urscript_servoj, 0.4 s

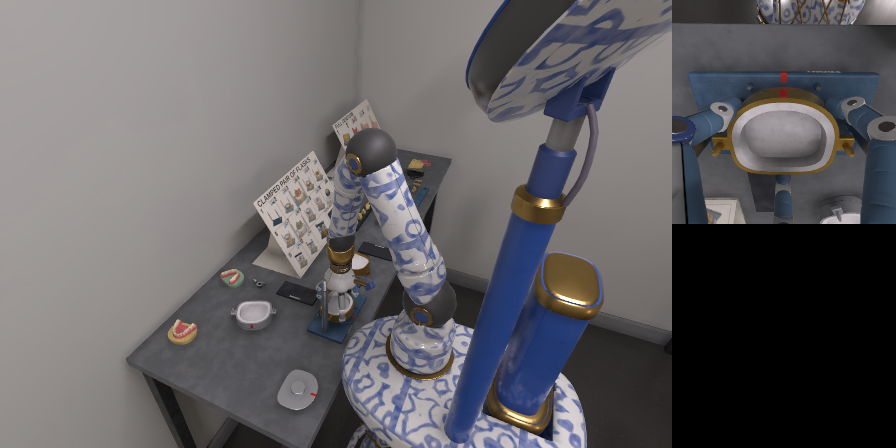R joints 3 22 -22 142 27 19 -110, 323 -114 45, 1 0 -100, 48 88 0, 90, tips 0 -52 147, 44 25 147, -48 27 147. Torso joints 582. Base. Camera -11 609 902, 35 -74 -58, -90 -43 0
servoj([0.0510, 0.3907, -0.3876, 2.4749, 0.4632, 0.3287, -1.9197])
rq_move(94)
set_thumb([0.000, -0.052, 0.147])
set_index([0.044, 0.025, 0.147])
set_middle([-0.048, 0.027, 0.147])
set_torso([0.582])
set_base([0.000, 0.000, 0.0000])

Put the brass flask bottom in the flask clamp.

servoj([0.0886, 0.4138, -0.3488, 2.4781, 0.4915, 0.2971, -1.9488])
rq_move(121)
set_thumb([-0.001, -0.028, 0.143])
set_index([0.014, 0.009, 0.139])
set_middle([-0.014, 0.005, 0.138])
